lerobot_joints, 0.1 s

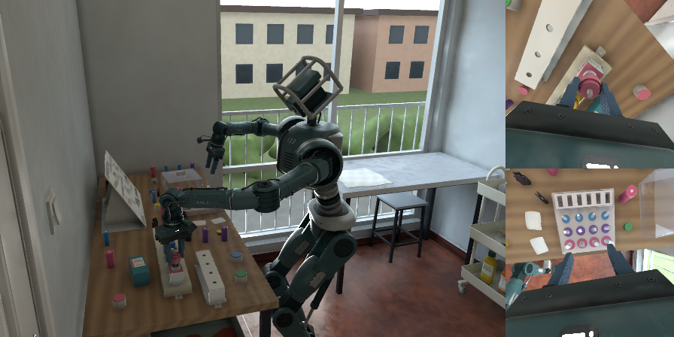R joints 73 69 -67 118 -105 90 26, 444 -317 200, 26 -4 -96, 33 -94 13, 62. L joints 83 48 -88 64 88 -85 141, 564 382 128, 0 -1 -100, 81 59 -1, 38. Torso joints 372. Base. Camera 431 1626 853, -9 -94 -32, -100 10 1
{"right_j1.pos": 72.5, "right_j2.pos": 69.3, "right_j3.pos": -66.9, "right_j4.pos": 117.7, "right_j5.pos": -104.9, "right_j6.pos": 90.0, "right_j7.pos": 26.0, "right_grip.pos": 57, "left_j1.pos": 83.0, "left_j2.pos": 47.9, "left_j3.pos": -87.6, "left_j4.pos": 63.5, "left_j5.pos": 87.7, "left_j6.pos": -85.3, "left_j7.pos": 141.5, "left_grip.pos": 34, "t1.pos": 371.7, "forward.pos": 0.0, "left.pos": 0.0, "turn_left.pos": 0.0}

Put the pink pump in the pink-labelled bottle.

{"right_j1.pos": 72.5, "right_j2.pos": 69.3, "right_j3.pos": -66.9, "right_j4.pos": 117.7, "right_j5.pos": -104.9, "right_j6.pos": 90.0, "right_j7.pos": 26.0, "right_grip.pos": 57, "left_j1.pos": 82.8, "left_j2.pos": 47.8, "left_j3.pos": -87.6, "left_j4.pos": 63.4, "left_j5.pos": 87.7, "left_j6.pos": -85.1, "left_j7.pos": 141.5, "left_grip.pos": 21, "t1.pos": 371.7, "forward.pos": 0.0, "left.pos": 0.0, "turn_left.pos": 0.0}
